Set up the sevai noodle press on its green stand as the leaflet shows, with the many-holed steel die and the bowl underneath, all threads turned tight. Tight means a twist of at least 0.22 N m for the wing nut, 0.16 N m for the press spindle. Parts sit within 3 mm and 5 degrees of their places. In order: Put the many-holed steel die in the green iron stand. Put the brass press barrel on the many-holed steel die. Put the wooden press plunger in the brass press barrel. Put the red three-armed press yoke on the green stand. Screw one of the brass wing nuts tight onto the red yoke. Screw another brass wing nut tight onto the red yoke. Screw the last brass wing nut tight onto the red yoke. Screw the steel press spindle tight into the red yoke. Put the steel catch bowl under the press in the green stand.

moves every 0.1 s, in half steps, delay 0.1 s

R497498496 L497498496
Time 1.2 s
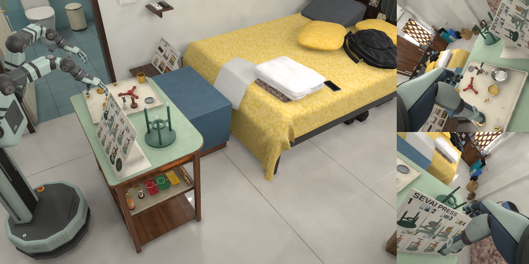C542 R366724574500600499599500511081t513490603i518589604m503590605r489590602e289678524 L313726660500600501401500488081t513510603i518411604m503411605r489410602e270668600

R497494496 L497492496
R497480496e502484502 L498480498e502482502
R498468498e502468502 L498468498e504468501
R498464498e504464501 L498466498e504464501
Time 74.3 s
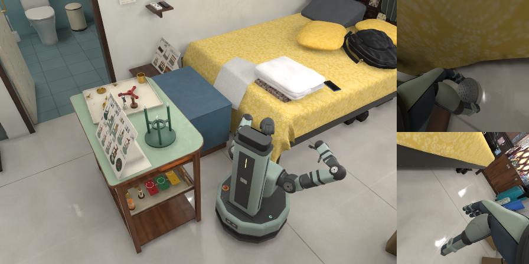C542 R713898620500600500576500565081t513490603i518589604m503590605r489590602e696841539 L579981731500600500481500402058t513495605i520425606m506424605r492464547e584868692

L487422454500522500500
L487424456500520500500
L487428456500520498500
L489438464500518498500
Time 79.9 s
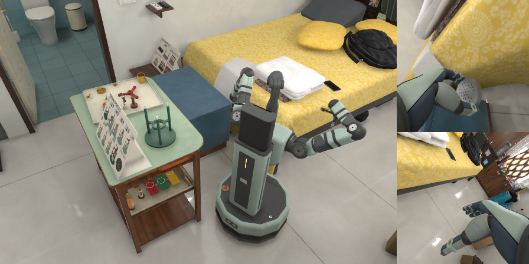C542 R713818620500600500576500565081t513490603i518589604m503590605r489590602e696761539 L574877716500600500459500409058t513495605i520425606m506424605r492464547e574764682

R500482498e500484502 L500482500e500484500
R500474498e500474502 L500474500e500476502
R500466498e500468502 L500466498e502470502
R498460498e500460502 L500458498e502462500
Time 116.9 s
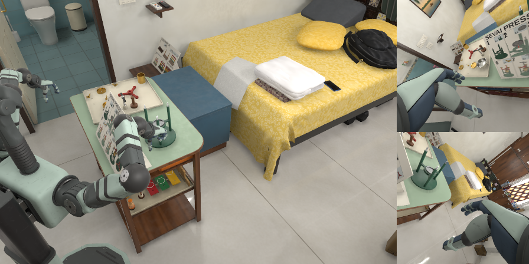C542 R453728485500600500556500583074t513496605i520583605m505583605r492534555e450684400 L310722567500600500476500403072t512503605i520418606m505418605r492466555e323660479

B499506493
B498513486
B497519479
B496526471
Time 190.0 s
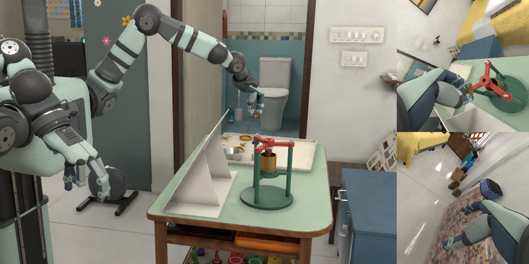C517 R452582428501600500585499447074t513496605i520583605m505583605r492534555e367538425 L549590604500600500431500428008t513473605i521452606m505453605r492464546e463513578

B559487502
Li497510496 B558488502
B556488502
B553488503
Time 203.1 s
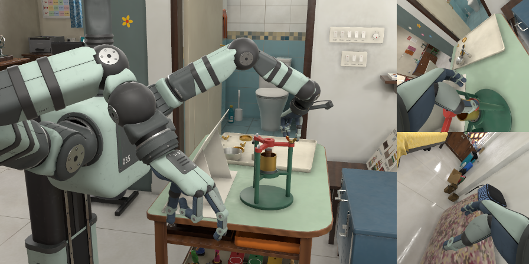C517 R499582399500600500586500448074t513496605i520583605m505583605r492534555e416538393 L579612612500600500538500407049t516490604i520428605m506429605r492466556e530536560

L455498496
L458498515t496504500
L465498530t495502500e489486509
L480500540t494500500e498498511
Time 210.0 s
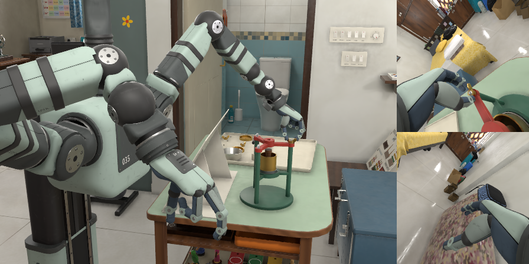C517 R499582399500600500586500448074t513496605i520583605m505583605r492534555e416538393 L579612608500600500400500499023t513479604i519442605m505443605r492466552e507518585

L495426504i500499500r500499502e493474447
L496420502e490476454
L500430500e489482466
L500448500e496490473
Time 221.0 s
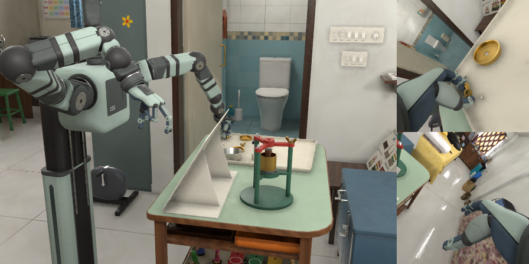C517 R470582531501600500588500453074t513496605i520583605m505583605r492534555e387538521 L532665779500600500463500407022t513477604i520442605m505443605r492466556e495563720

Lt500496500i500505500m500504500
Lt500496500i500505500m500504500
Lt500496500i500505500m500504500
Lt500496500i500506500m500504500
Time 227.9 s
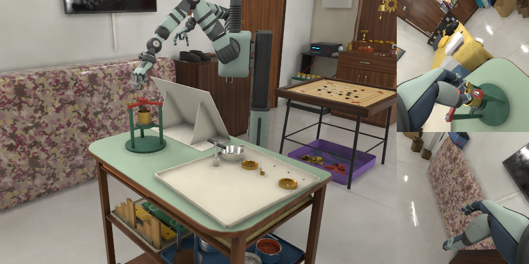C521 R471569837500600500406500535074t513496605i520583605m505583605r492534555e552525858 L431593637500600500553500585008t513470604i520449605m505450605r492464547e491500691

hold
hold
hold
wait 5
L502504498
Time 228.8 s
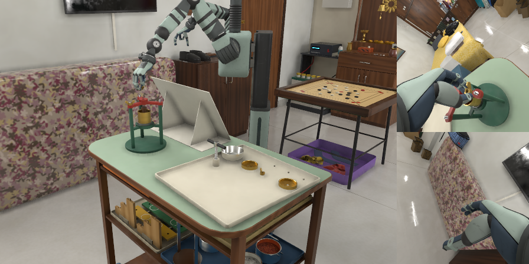C521 R471569837500600500406500535074t513496605i520583605m505583605r492534555e552525858 L431593637500600500553500585008t513470604i520449605m505450605r492464547e490500691

L502508498
L500510498
L500510498
L500510498
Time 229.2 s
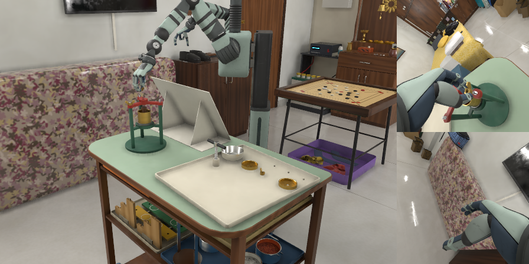C521 R471569837500600500406500535074t513496605i520583605m505583605r492534555e552525858 L431595637500600500553500585008t513470604i520449605m505450605r492464547e490500691

L500510498
L500510498
L502508498
L502506498
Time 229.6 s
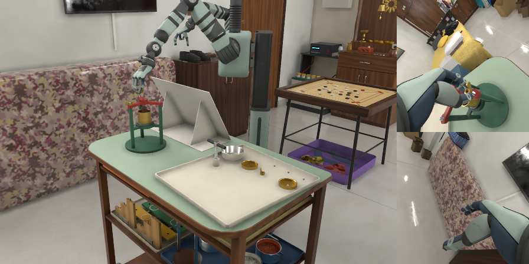C521 R471569837500600500406500535074t513496605i520583605m505583605r492534555e552525858 L431597637500600500553500585008t513470604i520449605m505450605r492464547e488502690

L502506498
L502506500
L502506500
L502506500
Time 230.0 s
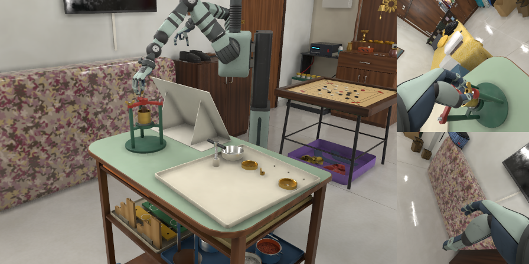C521 R471569837499600500406500535074t513496605i520583605m505583605r492534555e552525858 L431599637500600500553500585008t513470604i520449605m505450605r492464547e487502690

L502506498
L502506498
L502504498
L502502498
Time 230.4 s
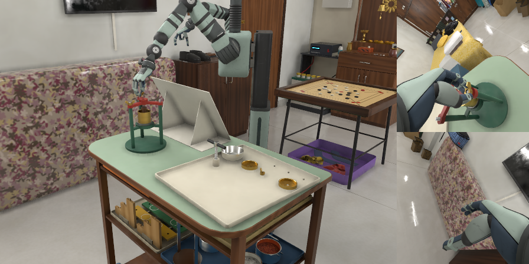C521 R471569837499600500406500535074t513496605i520583605m505583605r492534555e552525858 L431600637500600500553500585008t513471604i520449605m505450605r492464547e486503689

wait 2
Lt502493498i499505499m500503499
Lt500499500i500501500m500501500
Lt500501500i500499500m500499500
hold
L502500496t500500499i500499500m500499500
L502498494t500501500i500499500m500498500
L502494490t500504500i500495500m500495500
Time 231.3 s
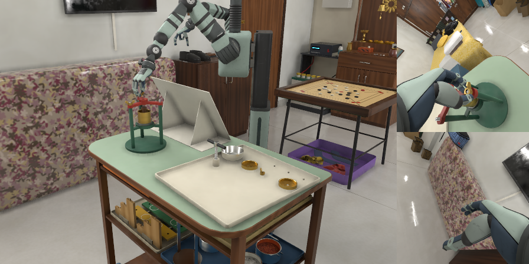C521 R471569837500600500406500535074t513496605i520583605m505583605r492534555e552525858 L431600637500600500553500585012t512473604i520447605m505449605r492464547e486503689

L502494486t500509500i500492500m500492500r500501504
L504492476t500513499i500489500m500489500
L506492466t500516499i500489500m500488500r500501505
L504494462t500512500i500489500m500488501r500501505
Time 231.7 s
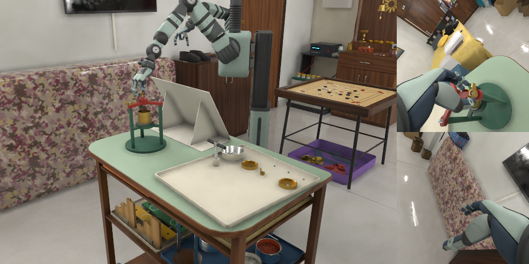C521 R471569837500600500406500535074t513496605i520583605m505583605r492534555e552525858 L431599633500600500553500585033t513484604i520438605m505439605r492465551e487503688

L496498462t500508500m500491500
L486500462
L474500466t498499500r500500501
L464500482
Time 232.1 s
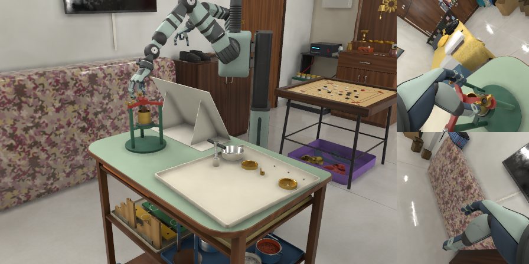C521 R471569837499600500406500535074t513496605i520583605m505583605r492534555e552525858 L429599626500600500553500585056t513497604i520429605m505429605r492466555e486504682

L460500498t499496501
L464500518t501495501
L474500532t503495501
L490500542t504496500
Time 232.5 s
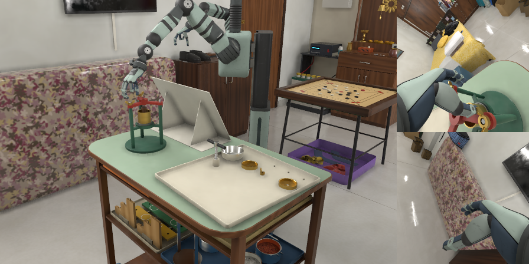C521 R471569837499600500406500535074t513496605i520583605m505583605r492534555e551525858 L422599626500600500553500585053t509494604i520429605m505428605r492466555e482507681

L506500544t505498500
L524500538
L538500526t504502500e514488528
L544500508500500500500t502504500e514488516
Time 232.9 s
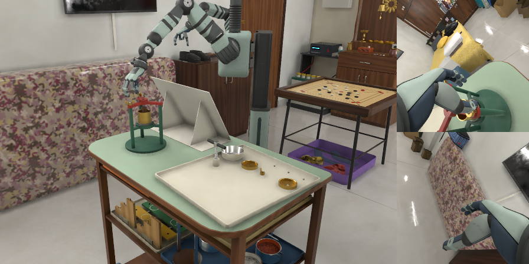C521 R471569837500600500406500535074t513496605i520583605m505583605r492534555e551525858 L423599634500600500553500585047t514488605i520429605m505428605r492466555e483506686

L544500492t500505500
L536500474t498505500
L526500462t497505500
L508500456t496504500
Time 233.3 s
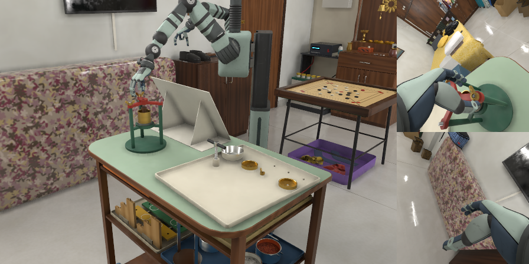C521 R471569837499600500406500535074t513496605i520583605m505583605r492534555e552525858 L430599632500600500553500585052t517493605i520429605m505428605r492466555e486503687

L490500458t495501500
L474500466t495498500
L464500478t496495500
L460500496t498494500
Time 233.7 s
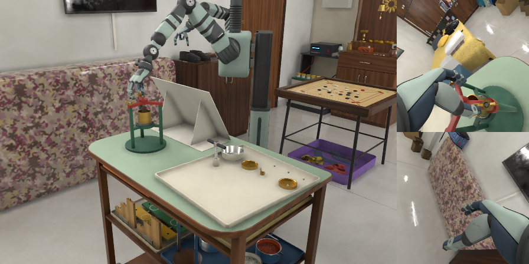C521 R471569837499600500406500535074t513496605i520583605m505583605r492534555e552525858 L428599625500600500553500585058t512499604i520429605m505428605r492466555e484505682

L462500514t500493500
L472498530t502493500
L484498540t504495500
L504500542t505497500
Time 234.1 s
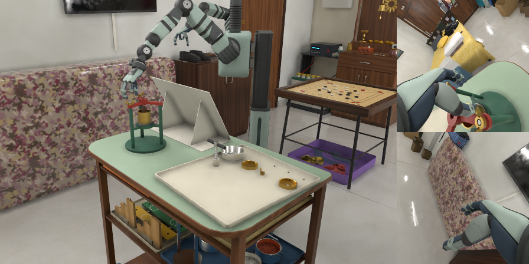C521 R471569837500600500406500535074t513496605i520583605m505583605r492534555e551525858 L421599628500600500553500585050t508491604i520429605m505428605r492466555e482508683

L520500540500500500500t506500501
L534500528t505502501
L542500514t504505501
L544500496t502506500
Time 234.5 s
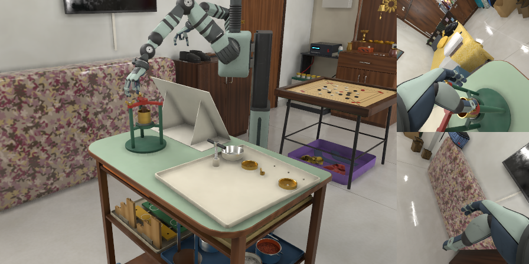C521 R471569837500600500406500535074t513496605i520583605m505583605r492534555e552525858 L425599634500600500553501585046t514487605i520429605m505428605r492466555e483506688

L540500480t500507500
L528500466t498506500
L512500458t496505500
L494500456t494502500
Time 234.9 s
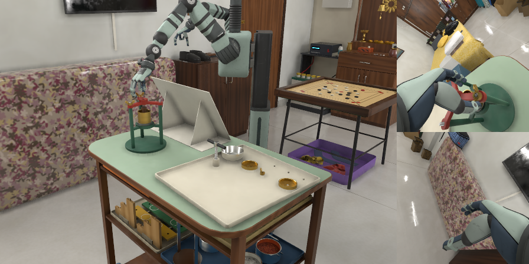C521 R471569837499600500406500535074t513496605i520583605m505583605r492534555e552525858 L431599631500600500553500585054t518495605i520429605m505428605r492466555e486503686

L480500460t494499499
L466500476t494496500
L460500492t497494500
L462500510t499493500
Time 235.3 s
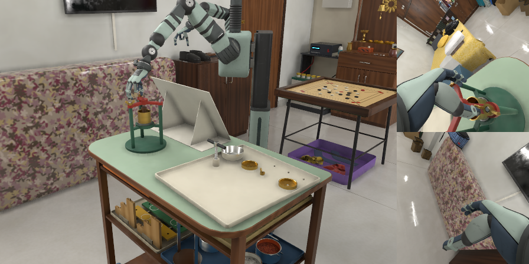C521 R471569837499600500406499535074t513496605i520583605m505583605r492534555e552525858 L426599625500600500553500585058t510499604i520429605m505428605r492466555e484506681

L468500524t502493500
L482500536t504494500
L498500542t506496501
L516500542t506498501
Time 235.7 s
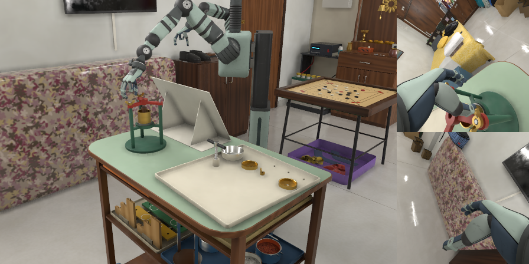C521 R471569837500600500406500535074t513496605i520583605m505583605r492534555e551525858 L421600629500600500553500585049t508490604i520429605m505428605r492466555e481508683

L530500534t506501501
L542500518t505504500
L546500500t503506500
L540500482t500507500
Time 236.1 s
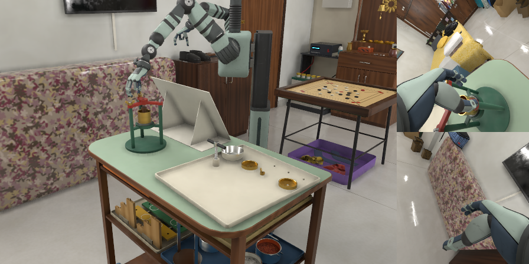C521 R471569837500600500406500535074t513496605i520583605m505583605r492534555e552525858 L426600635500600500553500585046t516488604i520429605m505428605r492466555e484505688

L530500468t498506500
L514500458t496505500
L500500456t495503500
L482500460t494500500
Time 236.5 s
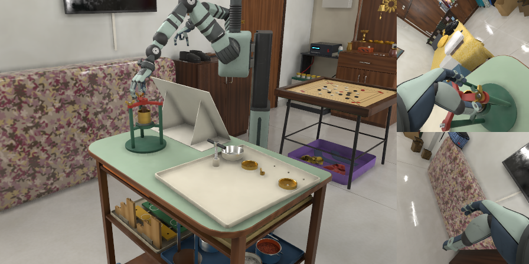C521 R471569837499600500406500535074t513496605i520583605m505583605r492534555e552525858 L431600629500600500553500585055t517497604i520429605m505428605r492466555e486503684

L470500470t494497500
L460500488t496495500
L460498506t498493500
L466498522t501493500
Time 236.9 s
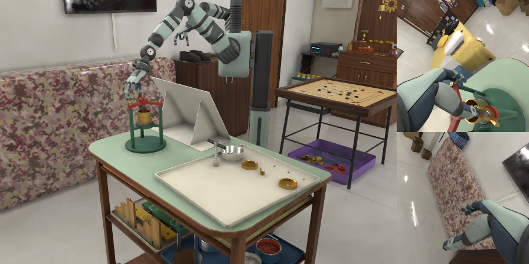C521 R471569837499600500406499535074t513496605i520583605m505583605r492534555e552525858 L425600625500600500553500585057t509498604i520429605m505428605r492466555e483507680

L478498534t504493501
L496500542t505495501
L512500544t506498501
L528500534t506501500
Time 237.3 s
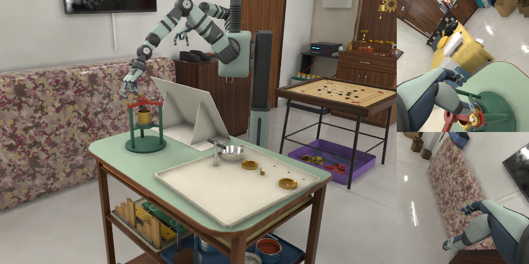C521 R471569837500600500406500535074t513496605i520583605m505583605r492534555e551525858 L421600631500600500553501585047t509488604i520429605m505428605r492466555e482508684

L540502522t505504500
L542500506t503505500
L536500492t501507500
L526500482t499506500
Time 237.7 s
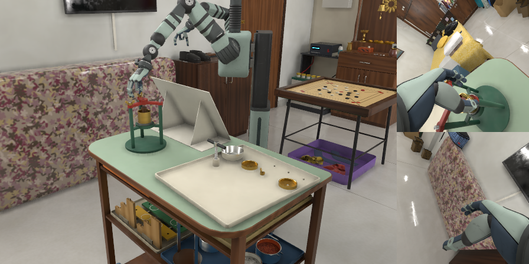C521 R471569837500600500406500535074t513496605i520583605m505583605r492534555e552525858 L428600635500600500553500585048t517489605i520429605m505428605r492466555e485504687

L518500480t497505500e500500494
L512500486t496504500e496502498
L506500492t495502500
Lt494501500
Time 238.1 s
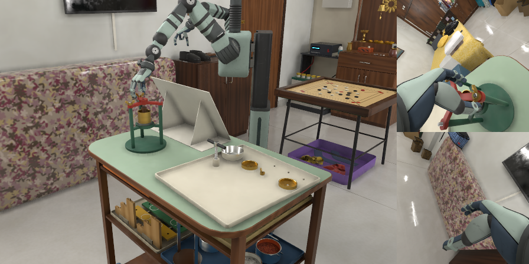C521 R471569837499600500406500535074t513496605i520583605m505583605r492534555e552525858 L431600632500600500553500585054t517495605i520429605m505428605r492466555e486503686

Lt494499499
hold
Lt495498499
Lt496497500e504498488
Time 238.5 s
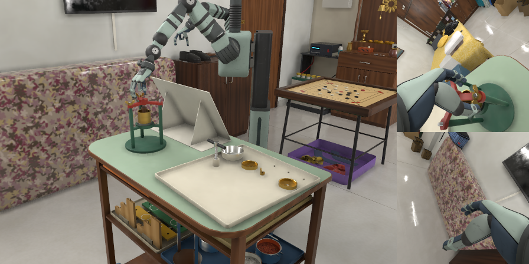C521 R471569837500600500406500535074t513496605i520583605m505583605r492534555e552525858 L430600632500600500553500585055t513496604i520429605m505428605r492466555e486504686

Le510494472
L502498500t499497501i499502500m500502501e512494468
L504498504t501498500i499505500m500505500e506496488
L506498508t501499500i500508500m500508500e500500510
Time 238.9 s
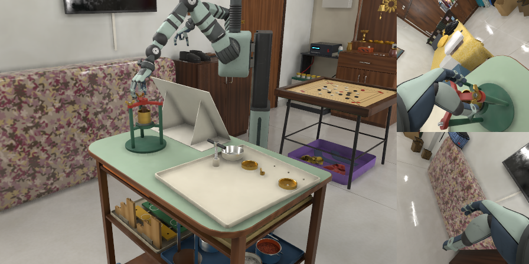C521 R471569837499600500406500535074t513496605i520583605m505583605r492534555e552525858 L431600632500600500553500585052t511495604i520430605m505429605r492466555e487502682

L504498510t501500500i500510500m500510500e496500516
L500500510i500511500m500511500
L500500510i500505500m500505500
L502500508i500504500m500505500
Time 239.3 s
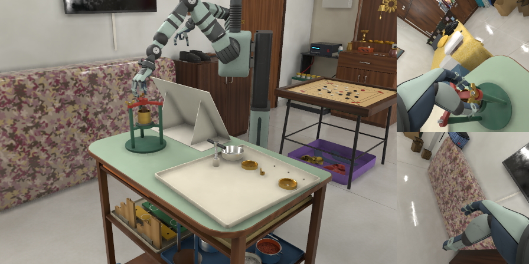C521 R471569837500600500406500535074t513496605i520583605m505583605r492534555e551525858 L431600634500600500553500585040t512494604i520442606m505441605r492466555e487502684

L502500506t500494500i500502499m500501499
L502500506t500498500i500502500m500501500
L502500506t500495500m500501500
L504498504500504500500t500494500
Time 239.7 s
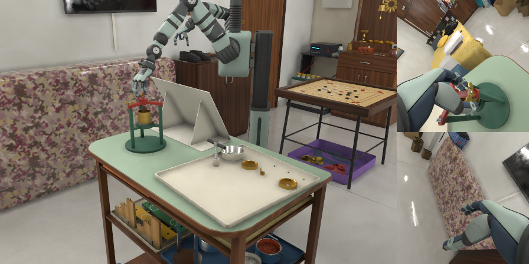C521 R471569837500600500406500535074t513496605i520583605m505583605r492534555e552525858 L431600636500600500553500585035t513491605i520444605m505443605r492466555e487502685

L504498502500516500500t500491500
L502498498500532500500t500489500
L500498496500552500500t500494500
L500500496502570500500t500494500
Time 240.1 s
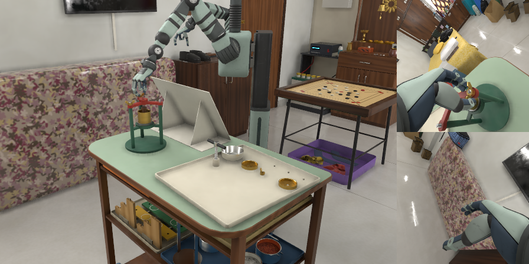C521 R471569837500600500406500535074t513496605i520583605m505583605r492534555e552525858 L431600636500600499566500575024t513481605i520445606m505444605r492466555e489501683

L500500498502586502500t500497499i500503499m500502499
L498498500502596502500t500492498i500506499m500504499r500500498
L498498500500602502500t500495499i500505499m500503499
L498496500500604502500i500505499m500502500r500500497
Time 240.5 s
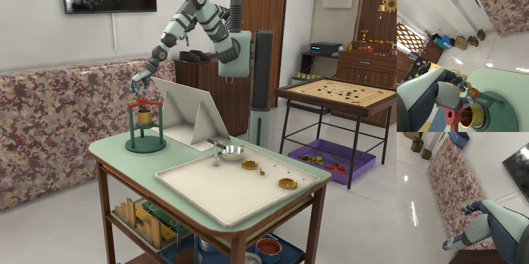C521 R471569837499600500406500535074t513496605i520583605m505583605r492534555e552525858 L431600636500600500597500523017t513476604i520446605m505447604r492466554e495500667

L498496500500604502500t500499500
L498496500500600502500t499499500r500500498
L500498500500586502500r500499498
L500498502500570500500t496498499
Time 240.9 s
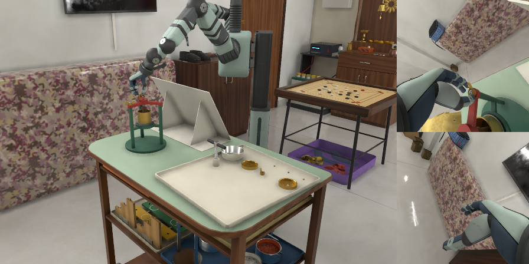C521 R471569837500600500406500535074t513496605i520583605m505583605r492534555e551525858 L430600636500600500588500453018t516477604i520446605m505448604r492466551e497507651

L502496502500556500500t496497499i500500499m500498500
L502496502500548500500t496498500r500500501
L502498500502544502500
L502496502502544502500t494497500
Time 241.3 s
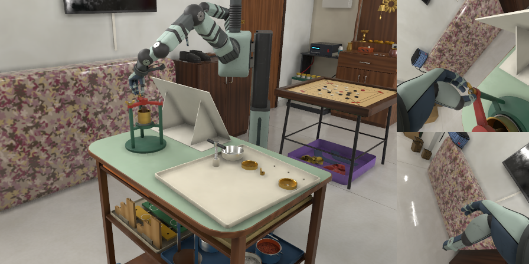C521 R471569837500600500406500535074t513496605i520583605m505583605r492534555e552525858 L430600636500600500564500423019t519477604i519444605m505446604r492465551e494515644

L502496502500544500500t494496499i500503500m500501500
L502498502500542500500r500500499
L504498502500534500500
L504498502500524500500t491498499i501503499
